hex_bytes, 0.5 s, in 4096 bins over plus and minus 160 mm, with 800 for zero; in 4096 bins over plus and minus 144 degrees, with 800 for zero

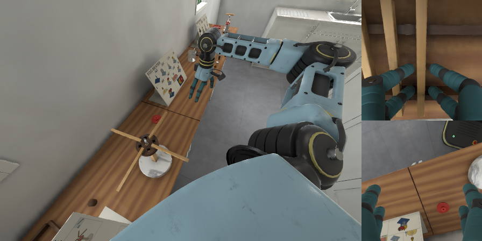R 104 401 469, 0 100 -1, -65 0 -76, 112, tips 18 -66 131, 19 67 131, -19 66 131, -19 -66 131. L -620 702 -245, 0 100 0, 45 0 90, 20, tips 19 18 131, 19 -18 131, -19 -18 131, -19 18 131. Base. Camera 740, 0 81 58, 100 0 0

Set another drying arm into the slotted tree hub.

800800800800800800000800800800800800800800800800800800800800800800800800800E6F8007C180080083480180082E8018007D4801800800800
